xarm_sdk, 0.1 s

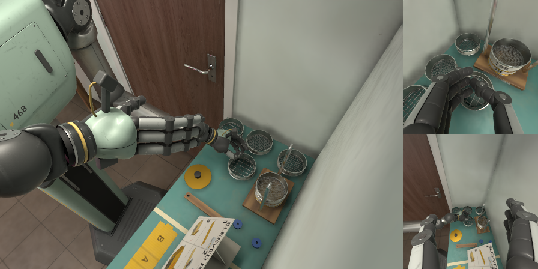R 472 0 647, 35 82 -45, 93 -33 12, 126, tips 0 -75 145, 23 74 147, 0 74 147, -23 74 147. L 576 284 139, 71 24 -66, 23 -97 -10, 0, tips 0 6 144, 23 -5 146, 0 -8 148, -23 -2 146. Base. Camera 657 -240 988, -25 53 -81, 94 35 -6
right.set_servo_cartesian([471.6, 0.5, 647.4, 164.5, -62.3, 84.2])
right.set_gripper_position(850)
right.move_thumb(0.0, -75.3, 145.1)
right.move_index(23.0, 73.6, 146.7)
right.move_middle(0.0, 73.6, 146.7)
right.move_ring(-23.0, 73.6, 146.7)
left.set_servo_cartesian([575.6, 283.8, 139.3, -171.2, -48.3, 6.9])
left.set_gripper_position(0)
left.move_thumb(0.0, 6.3, 143.7)
left.move_index(23.0, -4.9, 145.8)
left.move_middle(0.0, -8.1, 147.7)
left.move_ring(-23.0, -1.8, 145.6)
base.move(0.0, 0.0, 0.0)

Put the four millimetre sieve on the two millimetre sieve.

right.set_servo_cartesian([471.4, 0.3, 647.4, 164.4, -62.3, 84.2])
left.set_servo_cartesian([577.2, 293.3, 136.6, -171.2, -48.3, 6.9])
left.move_thumb(0.0, 5.3, 143.7)
left.move_index(23.0, -5.9, 146.8)
left.move_middle(0.0, -6.1, 146.7)
left.move_ring(-23.0, -3.8, 146.6)
base.move(0.0, -0.1, 0.0)
